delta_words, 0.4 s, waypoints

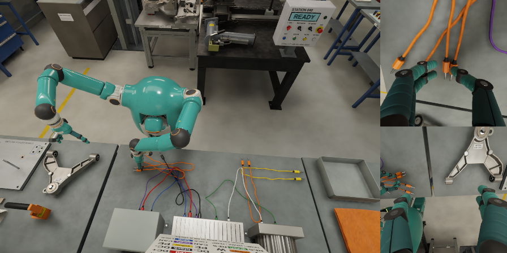R -623 827 523, -1 100 1, -100 -1 8, 126, tips 0 -75 146, 12 74 147, -12 74 147. L -325 1103 519, -11 99 -1, 15 1 -99, 25, tips 0 22 145, 12 -20 147, -12 -20 146. Base. Camera 1972, 0 80 60, 100 0 0

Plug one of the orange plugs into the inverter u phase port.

R left 1 tipaway 0t500500500i500500500m500500500 L left 7 down 21 away 2 tipaway 0 close 1t500499500i500500500m500500500 B500501500
